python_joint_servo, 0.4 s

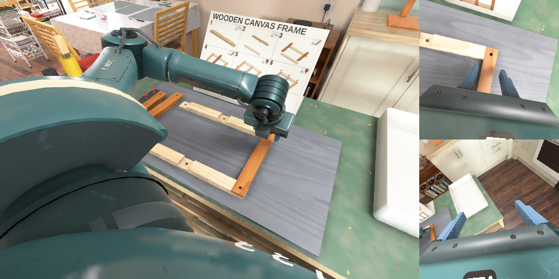R joints 22 102 28 125 -80 82 43, 376 -346 1287, 76 3 -65, -1 -100 -6, 110. L joints 81 62 -93 120 -127 78 84, 475 281 931, 44 16 -88, 34 -94 0, 46. Torso joints 407. Base. Head 51 46. Camera 81 62 1336, 44 54 -72, 77 -64 0
right.servo_j([0.391, 1.782, 0.481, 2.185, -1.398, 1.439, 0.751])
right.gripper.move(0.110)
left.servo_j([1.415, 1.076, -1.621, 2.093, -2.220, 1.368, 1.463])
left.gripper.move(0.046)
torso.move(0.407)
base.move(0.000, 0.000, 0.000)
head.move(0.882, 0.799)

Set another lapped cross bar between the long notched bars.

right.servo_j([0.390, 1.783, 0.481, 2.185, -1.398, 1.439, 0.751])
left.servo_j([1.441, 1.080, -1.597, 2.103, -2.181, 1.401, 1.446])
